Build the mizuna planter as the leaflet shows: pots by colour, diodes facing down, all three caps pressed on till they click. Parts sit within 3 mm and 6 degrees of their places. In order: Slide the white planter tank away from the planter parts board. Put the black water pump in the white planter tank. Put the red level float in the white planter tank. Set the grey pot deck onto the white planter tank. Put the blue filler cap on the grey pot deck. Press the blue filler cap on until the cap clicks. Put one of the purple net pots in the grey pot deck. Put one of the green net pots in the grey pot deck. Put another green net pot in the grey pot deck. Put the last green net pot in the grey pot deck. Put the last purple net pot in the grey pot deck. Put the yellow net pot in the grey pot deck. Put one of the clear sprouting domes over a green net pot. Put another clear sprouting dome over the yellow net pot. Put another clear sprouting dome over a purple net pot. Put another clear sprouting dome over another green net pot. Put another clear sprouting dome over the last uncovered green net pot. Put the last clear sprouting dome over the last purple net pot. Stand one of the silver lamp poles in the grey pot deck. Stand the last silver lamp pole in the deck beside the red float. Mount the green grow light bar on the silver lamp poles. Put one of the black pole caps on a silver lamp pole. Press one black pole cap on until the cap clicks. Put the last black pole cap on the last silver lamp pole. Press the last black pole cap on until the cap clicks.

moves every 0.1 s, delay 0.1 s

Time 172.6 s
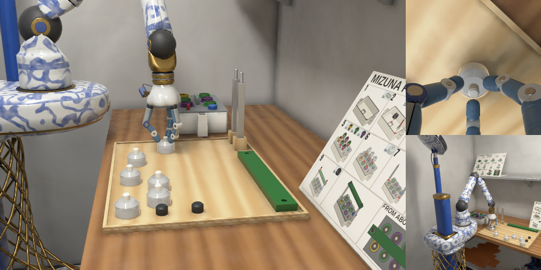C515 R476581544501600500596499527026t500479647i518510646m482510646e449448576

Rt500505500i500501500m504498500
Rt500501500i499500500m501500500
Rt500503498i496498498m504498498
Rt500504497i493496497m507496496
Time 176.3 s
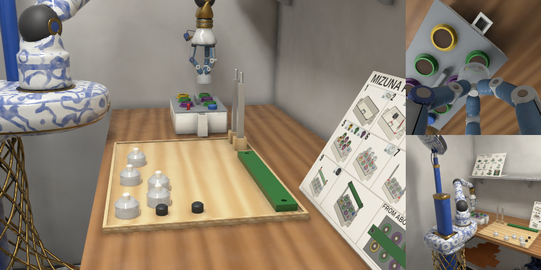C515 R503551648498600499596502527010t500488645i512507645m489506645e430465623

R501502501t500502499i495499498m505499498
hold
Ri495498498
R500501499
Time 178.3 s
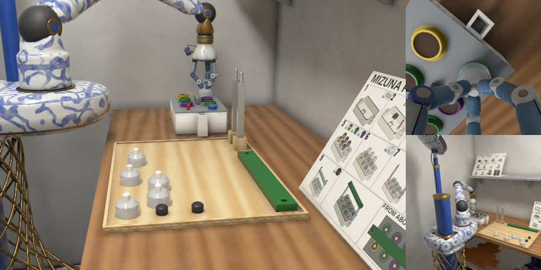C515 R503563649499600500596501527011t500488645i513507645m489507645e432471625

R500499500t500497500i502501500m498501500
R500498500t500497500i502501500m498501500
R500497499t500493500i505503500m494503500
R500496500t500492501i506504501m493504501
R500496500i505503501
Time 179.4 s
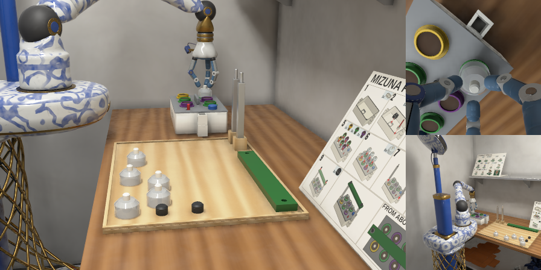C515 R503562649499600499596501527032t500476646i521512647m479512646e432470624

R497485492
R493484479
R489487466e487476492
R485491456
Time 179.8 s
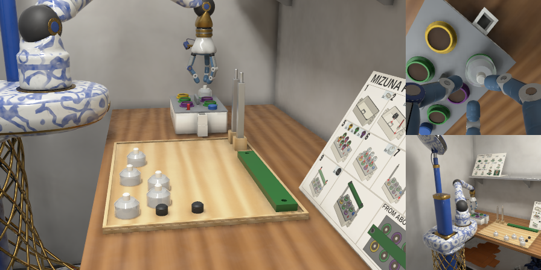C515 R502557644499600500596501527032t500476646i521512647m479512646e430465622

R483494451
R483496448
R482497447
R482499447e492479482
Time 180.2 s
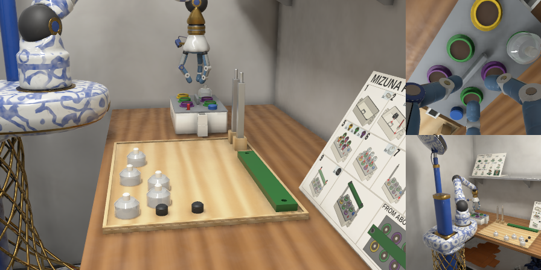C515 R495554624500600500596500527032t500476646i521512647m479512646e424452616

R482501447e494482483
R483501448e497483481
R482502447499500500500e498484479
R482503447
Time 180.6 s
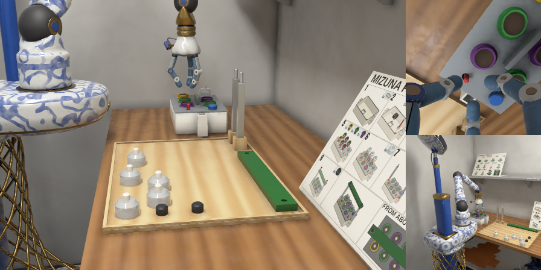C515 R488554602500600500596500527032t500476646i521512647m479512646e422444607

R482503448
R483503448
R483504448
R483505448e507493479
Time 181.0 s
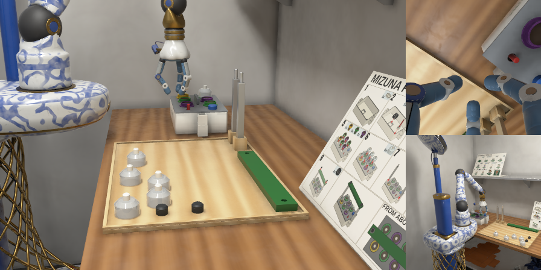C515 R480555580500600500596500527032t500476646i521512647m479512646e423437596

R483505448e509495479
R483506448e510496478
R483507448e512498476
R483508448e514499475
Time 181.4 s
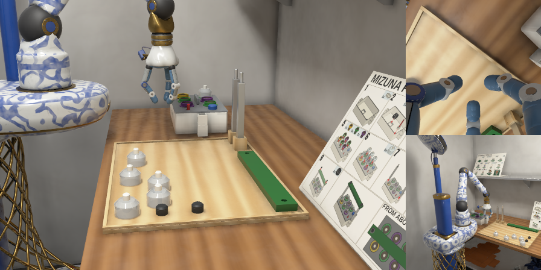C515 R473558557500600500596500527032t500476646i521512647m479512646e426434586

R483509448e517501474
R483511449e519504473
R483513450e519506471
R485514454e519508470
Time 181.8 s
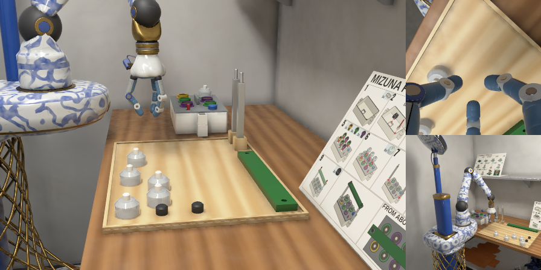C515 R465562535500600501596500527032t500476646i521512647m479512646e433435574

R487516461e519509472
R491516473e517510477
R494515483e513509484
R497509492499500499500e507505492
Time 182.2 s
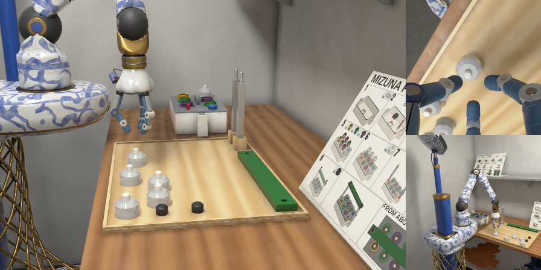C515 R460568519499600501596500527032t500476646i521512647m479512646e441439561

Re502501498
hold
hold
R500508502
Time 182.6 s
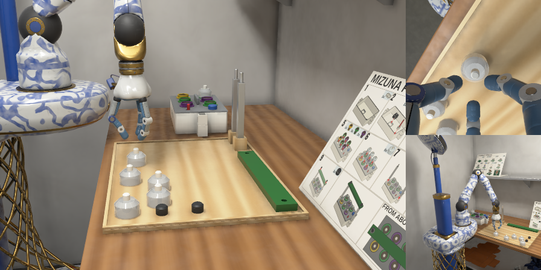C515 R459571517500600500596500527032t500476646i521512647m479512646e443440559

R500516504500501500500
R500519503
R500518501
R500515500
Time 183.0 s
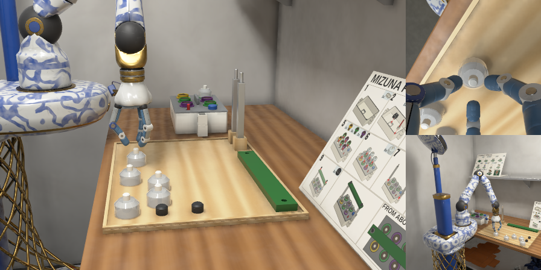C515 R459576518500600500596500526032t500476646i521512647m479512646e446443557

R500510500500500499500
R500505500
hold
hold
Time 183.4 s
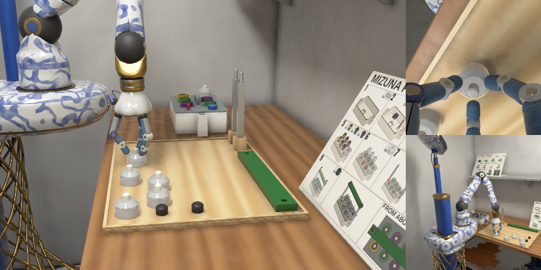C515 R459581518501600500596499526032t500476646i521512647m479512646e449445553

hold
Rt500504500i496497500m504498500
hold
Rt500504500i495497500m504498500
Rt500504500i495497500m504497500
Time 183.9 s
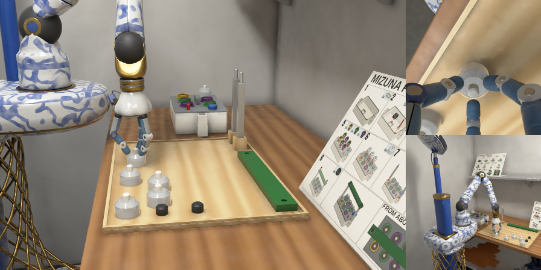C515 R459581518501600500596499526027t500479646i519510647m481511647e449445553

Rt500504500i498499500m504498500
Rt500504500i500500499m501500500
Rt500504500m500500499
Rt500501499i496498498m504498498
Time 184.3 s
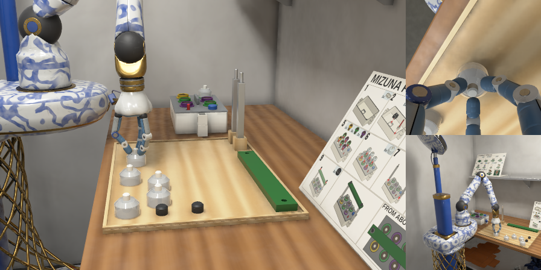C515 R459581518501600500596499526021t500483646i516509647m483510647e448445553

Rt500503498i492496497m508495496
Rt500504498i491495497m509495497
hold
hold
hold
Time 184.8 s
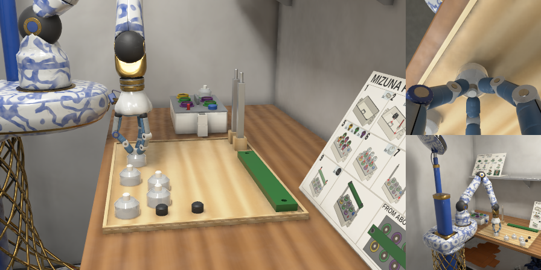C515 R459581518501600500596499526011t500486645i512506645m488507645e448445553

Rt500503499i495497498m505496497
Rt500504498i494497497m506495496
R500497500t500505498i493496496m507495496
R500490501i492496496m508495496
R502483509t500502499i496498498m505497498
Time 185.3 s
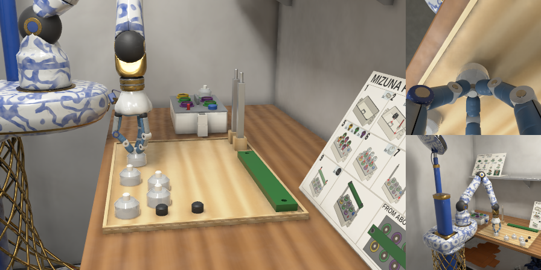C515 R459580518501600500596499526010t500487645i511505645m488507645e448445553

R504479521
R506478533t500503498
R508479543t500505498i494497498m506496497
R509480549i493496497m507495496e475489542
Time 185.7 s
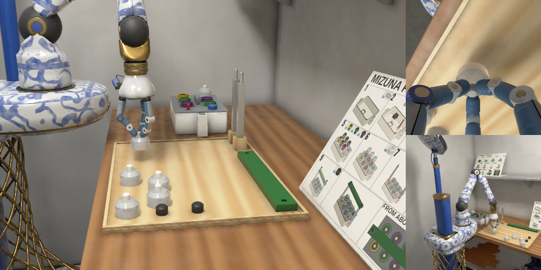C515 R461571528501600500597499526010t500487645i511505645m488506645e442439563

R510482551i493496496m508495495
R510483552t500506498
R510484552t500506497m508496496
R510485553501500501500
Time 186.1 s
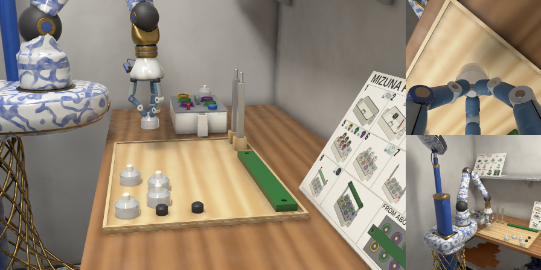C515 R465563550501600499596499526009t500487645i510505645m488506645e430434579

R510486553e478499527
R510487553
R510488553
R510488553
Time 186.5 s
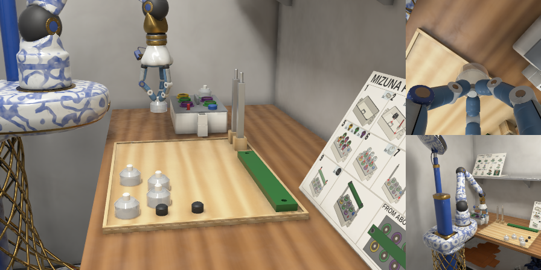C515 R469557573500600499597500526009t500487645i510505645m488506645e420433591

R511488553
R511489553e489508522
R510490553501500501500e491511523
R510491554e493512521
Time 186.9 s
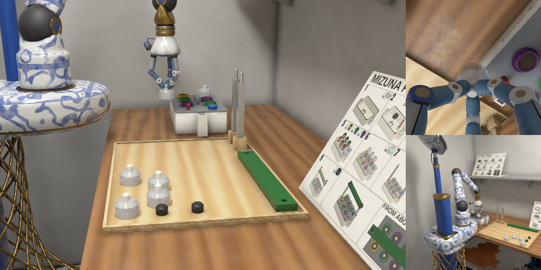C515 R474552596500600499597500526009t500487645i510505645m488506645e413436600

R510492553e495512520
R511493553i493496496m507494496e498513521
R511494554e500515521
R511495553e501518521
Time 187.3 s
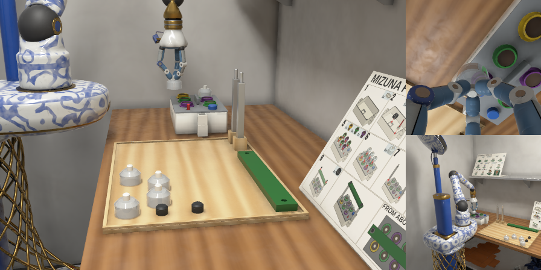C515 R478549619499600499597501526009t500487645i510505645m488506645e411441610

R510497553
R509501548
R508504539
R507507528
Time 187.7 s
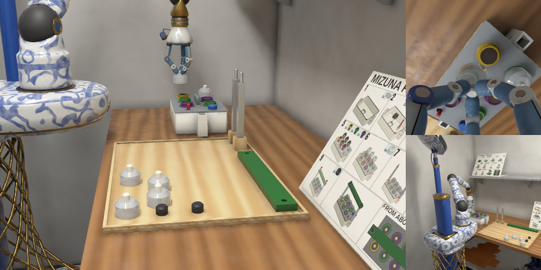C515 R482549640499600499597501526009t500487645i510505645m488506645e412450619

R504510517
R502509509
R501504503t500504498i496496498m506496497
Rt500503498i497497498m504497498
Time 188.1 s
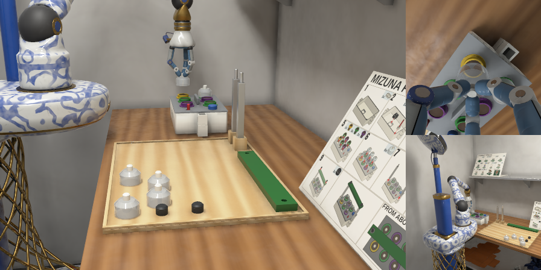C515 R484552647499600499597501526009t500487645i510505645m488506645e414455623

hold
hold
R501507499
R501513499500500501500
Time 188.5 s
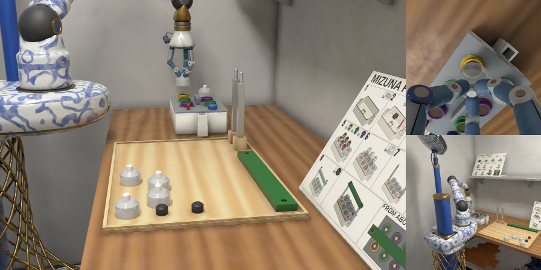C515 R484552647499600500597501526010t500486645i511505645m488506645e414455623

R501517499
R501516500
R500514500e502508505
R500511500501500500500e501506505
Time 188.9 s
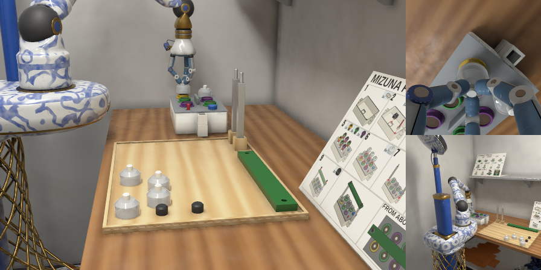C515 R484560647498600499597502526010t500486645i511505645m488506645e417458624

R500508500
R499506499
hold
R500501500
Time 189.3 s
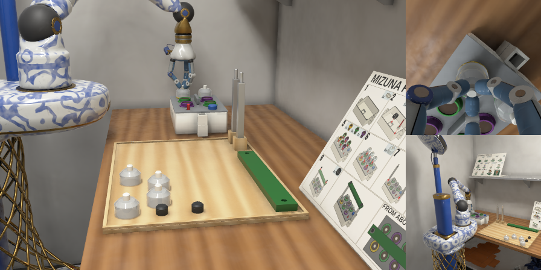C515 R484563647498600500597502526010t500486645i511505645m488506645e417460626

hold
hold
R500499500t500503499i498498499m503498499
Rt500501500i499499500m501499500
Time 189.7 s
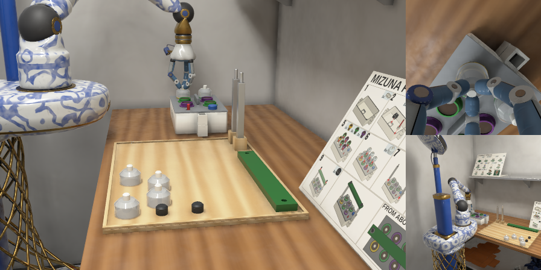C515 R484563647498600500597502526010t500486645i511505645m488506645e417460626

R500498500t500499500i501500500m499500500
Rt500499500i501501500m499501500
R500498499t500498500i502501500m498501500
R500497499t500497500i502502500m498501500
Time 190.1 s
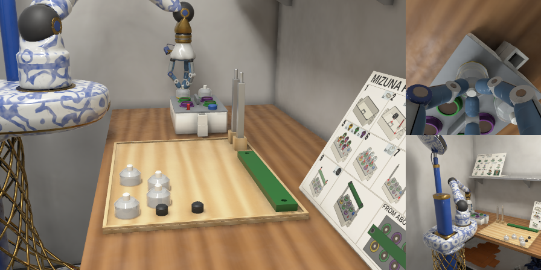C515 R484563647498600500597502526013t500485645i512505645m486506646e417460626

R500496500t500494500i506504500m495503500
R500496500t500494501i507505501m494504501
Rt500495501m495504501
Rt500497501i504503501
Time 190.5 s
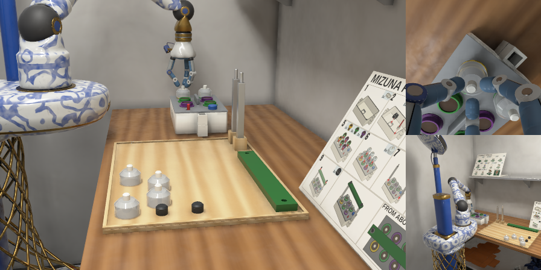C515 R484561647498600500597502526025t500479646i517509646m482509646e417459625

Ri502502501m498502500
hold
R500498499t500499500i501501500
R499492497i501501500
R499486492
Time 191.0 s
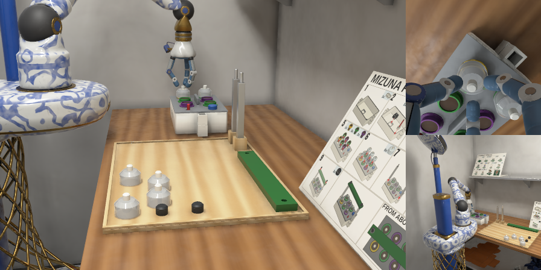C515 R484560646498600500597502526031t500476646i520511646m479512646e417459625

R497485478
R495487464
R493491453
R492494448e496480481
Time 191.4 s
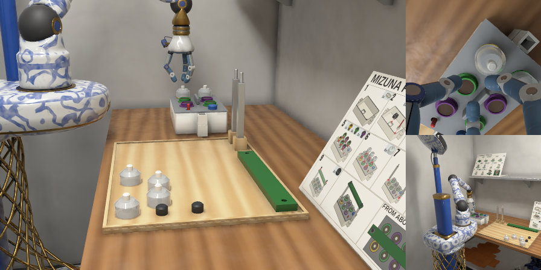C515 R482555635499600501597501526032t500476646i521512646m479512646e415452620

R492496447
R492497446499500500500
R493499445
R492500445
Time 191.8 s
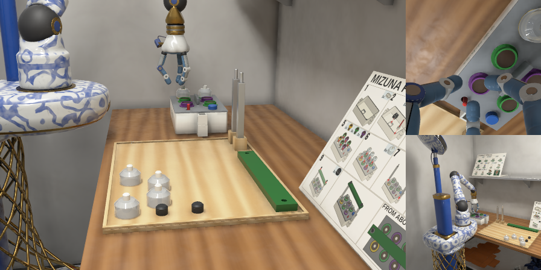C515 R479553616499600501596501526032t500476646i521512646m479512646e414443610

R492500446e503488480
R492500446e504490481
R492502446499500500500e507491479
R492502445e509492478
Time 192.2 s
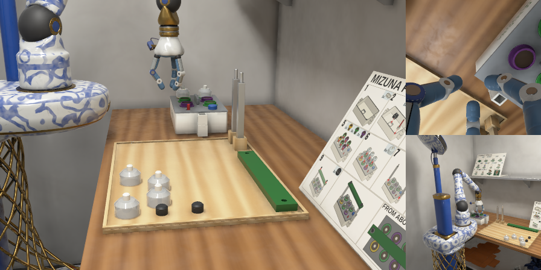C515 R475553590499600501596501526032t500476646i521512646m479512646e416437600

R493502445e510493479
R493503446e511495479
R492504446499500500500e513496479
R492504445e514498479
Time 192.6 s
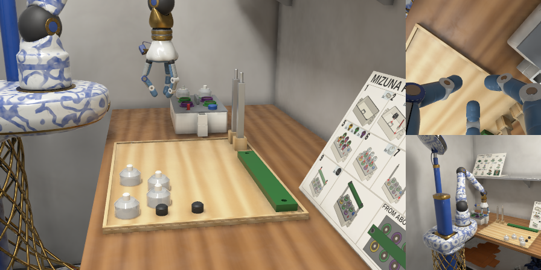C515 R472555566499600501596501526032t500476646i521512646m479512646e420434590

R492504446e516499479
R492504446e517501478
R493505446498500499500e519503478
R493506446e520505476
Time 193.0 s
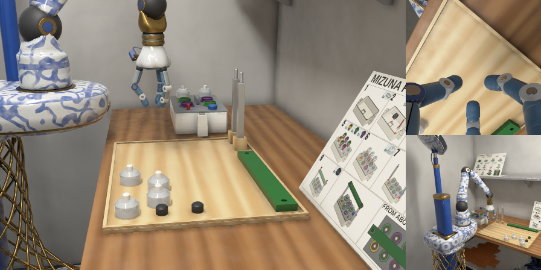C515 R468557543499600501596500526032t500476646i521512646m479512646e427433580

R492506446499500500500e521507474
R492507446e522509472
R492508447e522510470
R492508447e521512469
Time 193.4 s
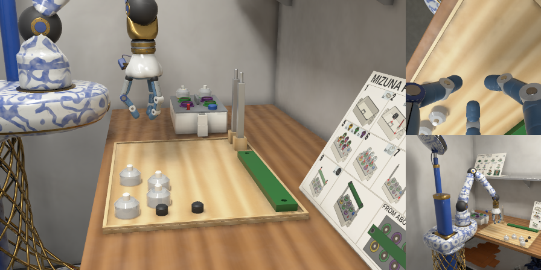C515 R465560520500600501596500527032t500476646i521512646m479512646e436436568

R492510446e519514467
R492511448e518516465
R493513453e516516466
R494515460499500499500e513516469
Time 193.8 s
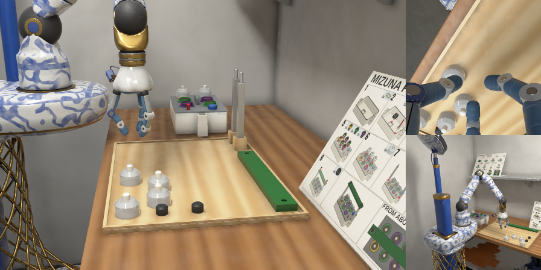C515 R462564498499600501596500527032t500476646i521512646m479512646e445442554

R495515471
R497514483
R499508492
hold
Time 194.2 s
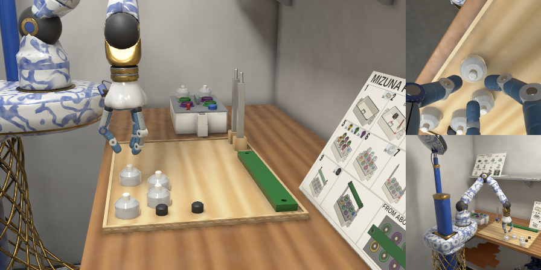C515 R460571487500600501596500527032t500476646i521512646m479512646e449448542

R500500500
hold
R500501501
R500507502499500500500
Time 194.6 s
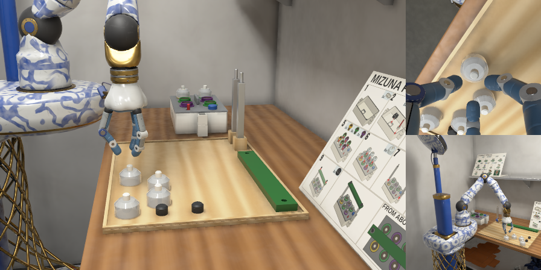C515 R460571487500600500596500527032t500476646i521512646m479512646e450449542

R499515503
R499519502
R500519500
R500515500
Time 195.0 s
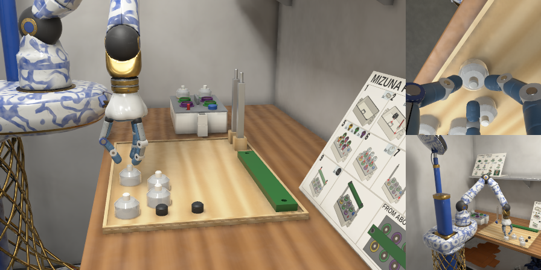C515 R460577488500600500596500527032t500476646i521512646m479512646e451451540

R500510500
R500505500
hold
hold
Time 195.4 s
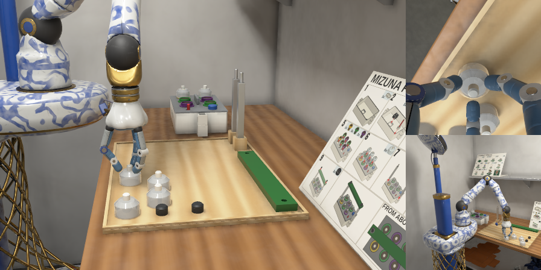C515 R460581487500600500596500527032t500476646i521512646m479512646e453454537

hold
Rt500505500i496498500m504498500
hold
Ri496498500m504498500
Rt500505500i496497500m504498500
Rt500505500i496497500m504498500
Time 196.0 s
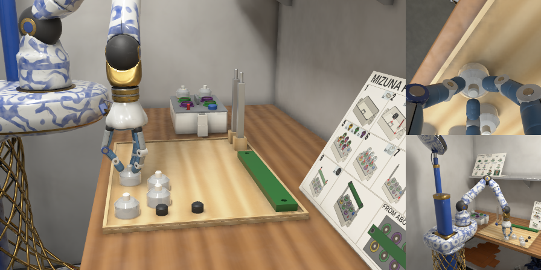C515 R460581487500600500596500527024t500481646i518510647m482510647e453454537

Ri500499500m504498500
Rt500505500m500500499
Rt500503499i495497498m505497498
Rt500505497i491496496m508495496
hold
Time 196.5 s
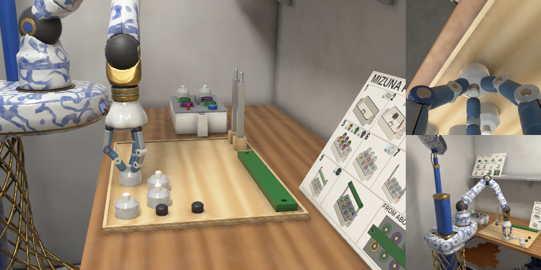C515 R460581487500600499596500527019t500485647i517509647m484509647e453454537

hold
Rt500503499i495497498
Rt500503499m505497498
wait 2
R500493501
